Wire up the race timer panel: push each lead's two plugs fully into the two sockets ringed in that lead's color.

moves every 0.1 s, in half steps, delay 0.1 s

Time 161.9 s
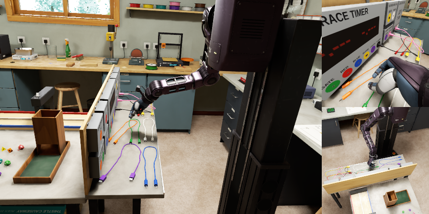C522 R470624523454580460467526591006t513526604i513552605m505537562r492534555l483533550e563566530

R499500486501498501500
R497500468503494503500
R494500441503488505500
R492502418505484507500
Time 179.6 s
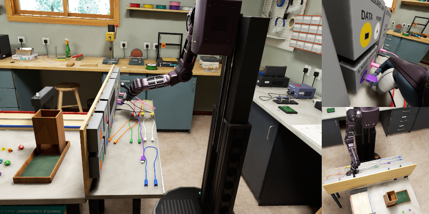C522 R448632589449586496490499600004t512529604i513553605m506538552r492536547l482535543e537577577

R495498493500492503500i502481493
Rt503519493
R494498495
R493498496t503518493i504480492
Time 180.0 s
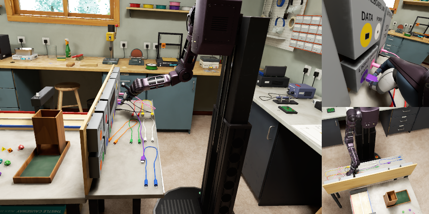C522 R448632588448585495487498599004t513529604i513553605m506538552r492536547l482535543e538577578

R491498495
R491500495
R488500495
hold
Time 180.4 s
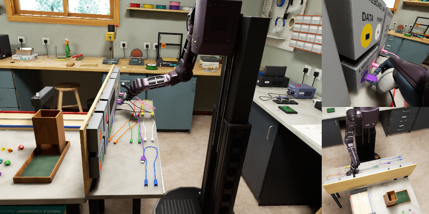C522 R447632588448586495487498599004t513530604i515553605m506538552r492536547l482535543e537577578

hold
hold
R490498491499504501500
R488498489499508501500t505517493i501480492
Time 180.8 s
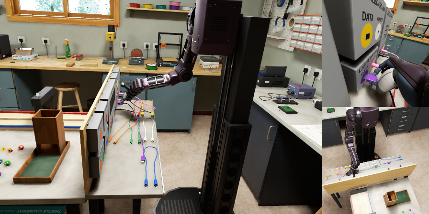C522 R447632589448586495488498599003t512530603i515553605m506538552r492536547l482535543e537577578

R488500487499510501500e482498490
R488500487499510501500e481496494
Re484498497
R487500494501502501500
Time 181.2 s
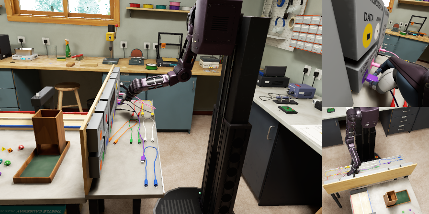C522 R447632588448585498495499600003t512530603i513554605m506538552r492536547l482535543e535577576

hold
hold
hold
Rt506518493i504479491
R486498495
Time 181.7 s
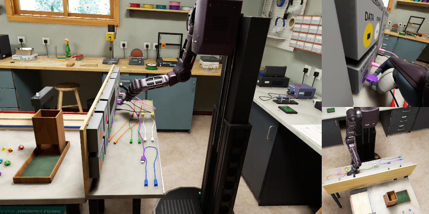C522 R447632588448586499496498600003t512530603i513554605m506538552r492536547l482535543e534577576

R483498495
R481498494
hold
hold
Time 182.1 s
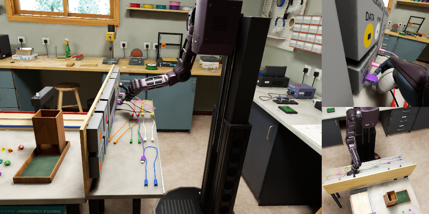C522 R447632588448586499496498600003t512530603i514554605m506538552r492536547l482535543e534577576

hold
Rt507518493
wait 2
R488498495t504509497i500489497
R493500496t499500500i500499500
R497500497t500498500i501502500
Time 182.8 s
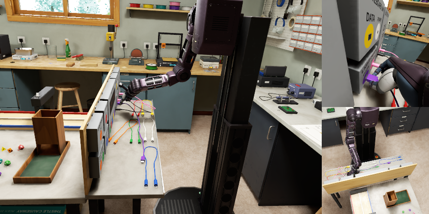C522 R447632588448585499496498600003t512530603i514554605m506538552r492536547l482535543e534577576

R499500499t500496500i501504500
R501500499
R506500500i500502500
R513500503500498500500t501495501i500499500m500499504r500499503l500499501
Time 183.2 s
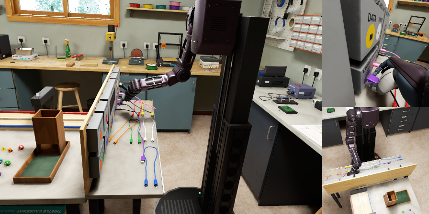C522 R446632587448585499495498600009t511527603i514558605m506538552r492536547l482535543e534577576

R519500506500496500500i499499500m500499505l500498505
R523502507500496500500t501496501i499500500m499500505r500497504l500499503
R522500506500496500500m499500505r500498503l500500502
R516500503t500498500m500500505r500498503l501500501
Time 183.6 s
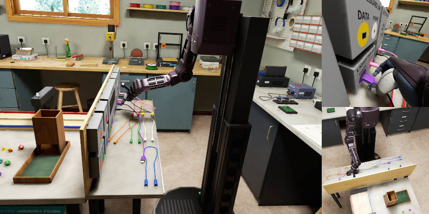C522 R449632589448585498493499600013t512522604i513558605m506537557r492534550l482533546e538577578

Rm500499503r500500502
Rm500500502r500500502l500500501
Rl500500501
Rl500500501
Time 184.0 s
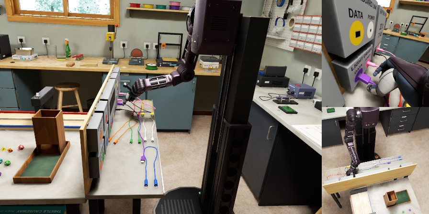C522 R451632589448585497492499600015t512520604i513559605m505536562r492533554l482533547e540577579

Rm500500501r500501501l500500501
Rl500500501
R501502496t501505500i500495500r500501501l500500502
R502506491
R502506491i500495500
Rt500504500i500495500
Rt500504500i500495500
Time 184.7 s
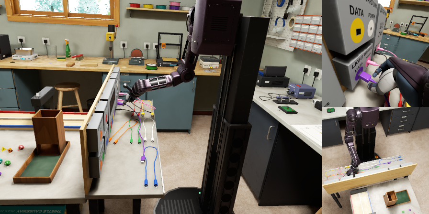C522 R451633588448585497492499600008t513525604i513554605m505536562r492534555l482533550e540577578

Ri500495500
Rt500504500i501494500
Rt500504500i501494500
Rt500504500i501494499
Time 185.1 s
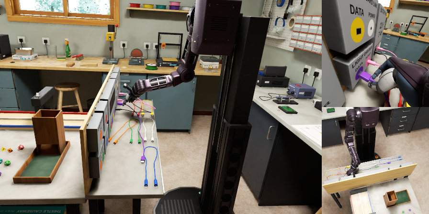C522 R451633588448585497492499600001t513529604i513548606m505536563r492534555l482533550e540577578

Rt500501500i500497499
Rt500507498i501491497m500500499r500500499l501500499
R497498500t501510497i502489497m500500497r500500497l501500498
R496496502
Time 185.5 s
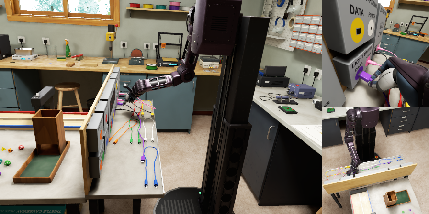C522 R451633588448585497492499600000t513530605i514546606m505536562r492534555l482533550e540577578

R493494502m500500497l500500498
R490494499t501512496i502488495m500500497r500500498l500500498
R487496497t502514496i502486495r500500498
Rt502515495i502485494m500500497r500500498l501500498
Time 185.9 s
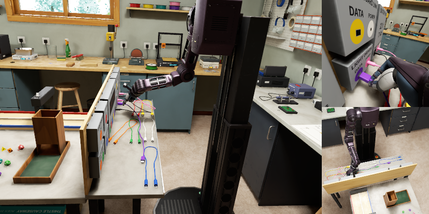C522 R451632589448585497492499600000t512530605i515544606m505537558r492534552l482533547e540577578

R487498494t502516494i501483493r500500498
Rt502517494i501482492m500500497r500500498l500501498
Rr500500498l500500498
Rm500500498r500501498l500500498
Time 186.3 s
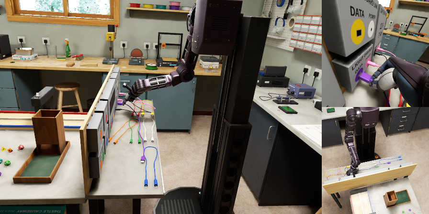C522 R451632589448586498493498600000t511531605i514545606m505537555r492534550l483534545e539577578

Rm500501498l500501499
hold
hold
R486494495500498497500r499501499l500501499
R481492494500498494500
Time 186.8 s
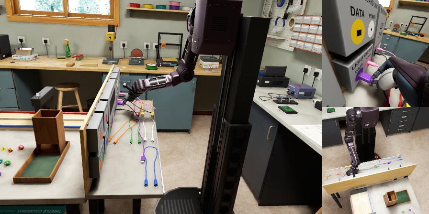C522 R451632589449586497493499600000t511532605i514545606m505538553r492535548l482535543e539577578

R477492493500498494500
R474494490
R471496490500498500500
R470496489500498500500
